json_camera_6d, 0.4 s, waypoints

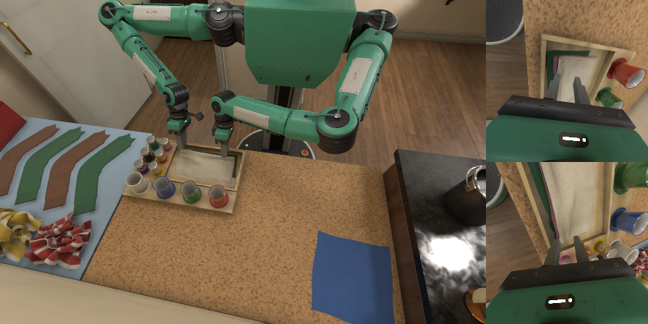R -248 -73 930, -5 80 59, -19 57 -80, 28. L -70 -40 901, -3 77 64, -18 63 -76, 28. Base. Camera 817, -3 -53 -85
{"right": {"position": [-0.248, -0.073, 0.930], "rotation": [0.981, 0.152, -0.121, -0.188, 0.575, -0.797], "gripper": 0.028}, "left": {"position": [-0.070, -0.040, 0.901], "rotation": [0.983, 0.139, -0.117, -0.179, 0.629, -0.757], "gripper": 0.028}, "base": [0.000, 0.000, 0.000]}

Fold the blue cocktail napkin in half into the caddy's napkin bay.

{"right": {"position": [-0.284, -0.072, 0.855], "rotation": [0.982, 0.146, -0.123, -0.188, 0.835, -0.517], "gripper": 0.028}, "left": {"position": [-0.106, 0.017, 0.863], "rotation": [0.983, 0.135, -0.122, -0.179, 0.838, -0.515], "gripper": 0.028}, "base": [0.000, 0.000, 0.000]}
